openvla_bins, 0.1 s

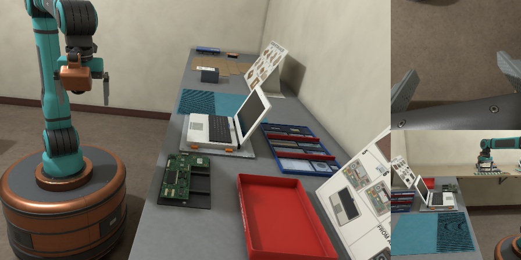R -320 -86 822, -10 88 47, 98 0 20, 110. Camera 478, 9 -90 -43

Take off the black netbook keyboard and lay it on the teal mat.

145 127 137 129 131 130 255
